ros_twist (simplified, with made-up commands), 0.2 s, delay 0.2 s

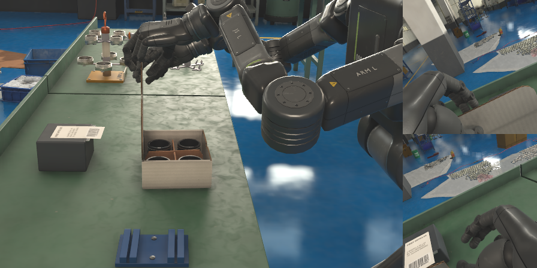R 562 -211 177, 57 55 -62, 69 -72 0, 24, tips 14 27 124, 24 66 126, 6 66 125, -10 40 66, -21 39 59. L 562 -15 256, 37 -26 -90, -93 -1 -38, 24, tips 15 -27 124, 24 -67 125, 6 -66 126, -9 -41 66, -21 -39 59. Base. Camera 552 1104 548, -10 -92 -37, -100 9 3

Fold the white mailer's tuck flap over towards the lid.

right_twist: {linear: {x: 0.000, y: 0.000, z: 0.000}, angular: {x: 0.00, y: 0.00, z: 0.00}}
right_gripper: {position: 0.024}
right_thumb: {thumb_x: 0.000, thumb_y: 0.000, thumb_z: 0.000}
right_index: {index_x: 0.000, index_y: 0.000, index_z: 0.000}
right_middle: {middle_x: 0.000, middle_y: 0.000, middle_z: 0.000}
right_ring: {ring_x: 0.000, ring_y: 0.000, ring_z: 0.000}
right_little: {little_x: 0.000, little_y: 0.000, little_z: 0.000}
left_twist: {linear: {x: 0.000, y: 0.004, z: -0.001}, angular: {x: 0.00, y: 0.00, z: 0.00}}
left_gripper: {position: 0.024}
left_thumb: {thumb_x: 0.000, thumb_y: 0.000, thumb_z: 0.000}
left_index: {index_x: 0.000, index_y: 0.000, index_z: 0.000}
left_middle: {middle_x: 0.000, middle_y: 0.000, middle_z: 0.000}
left_ring: {ring_x: 0.000, ring_y: 0.000, ring_z: 0.000}
left_little: {little_x: 0.000, little_y: 0.000, little_z: 0.000}
cmd_vel: {linear: {x: 0.000, y: 0.000}, angular: {z: 0.00}}
